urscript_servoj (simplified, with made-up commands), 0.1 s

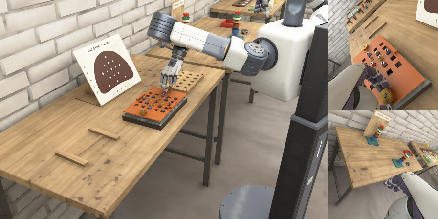R joints 119 75 -75 128 -94 113 -105, 398 -341 327, 0 0 -100, 88 -48 0, 96, tips 15 -12 123, 21 106 124, 4 106 125, -13 107 122, -28 104 102. L joints 111 36 -126 109 95 -100 172, 464 264 65, 0 0 -100, 28 -96 0, 28, tips 15 -25 125, 24 -68 125, 6 -68 126, -10 -41 66, -22 -39 59. Torso joints 657. Base. Camera -548 1207 726, 64 -59 -49, -67 -74 0
right: servoj([2.0853, 1.3033, -1.3034, 2.2419, -1.6460, 1.9684, -1.8404])
right: rq_move(0)
right: set_thumb([0.015, -0.012, 0.123])
right: set_index([0.021, 0.106, 0.124])
right: set_middle([0.004, 0.106, 0.125])
right: set_ring([-0.013, 0.107, 0.122])
right: set_little([-0.028, 0.104, 0.102])
left: servoj([1.9440, 0.6304, -2.1979, 1.9040, 1.6495, -1.7444, 3.0024])
left: rq_move(181)
left: set_thumb([0.015, -0.025, 0.125])
left: set_index([0.024, -0.068, 0.125])
left: set_middle([0.006, -0.068, 0.126])
left: set_ring([-0.010, -0.041, 0.066])
left: set_little([-0.022, -0.039, 0.059])
set_torso([0.657])
set_base([0.000, 0.000, 0.0000])

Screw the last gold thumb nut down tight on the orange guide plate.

right: servoj([2.0857, 1.3021, -1.3032, 2.2426, -1.6453, 1.9693, -1.8387])
left: servoj([1.9438, 0.6317, -2.1986, 1.9045, 1.6468, -1.7438, 2.9994])
left: rq_move(203)
left: set_thumb([0.015, -0.027, 0.125])
left: set_index([0.024, -0.063, 0.125])
left: set_middle([0.006, -0.062, 0.126])
left: set_ring([-0.010, -0.041, 0.065])
left: set_little([-0.021, -0.039, 0.059])
set_base([0.000, 0.000, -0.0002])
